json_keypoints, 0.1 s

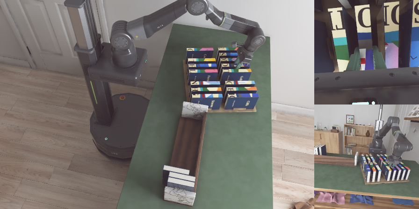R 703 87 104, -27 -7 -96, -24 97 0, 24. Base. Camera 531 -1148 1281, -14 59 -80, 97 23 0
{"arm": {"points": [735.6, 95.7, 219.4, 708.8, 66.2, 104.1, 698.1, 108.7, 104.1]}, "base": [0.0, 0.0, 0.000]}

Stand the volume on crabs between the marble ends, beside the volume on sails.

{"arm": {"points": [735.7, 96.3, 225.9, 706.0, 78.1, 110.7, 701.2, 97.5, 110.6]}, "base": [0.1, -0.1, 0.000]}
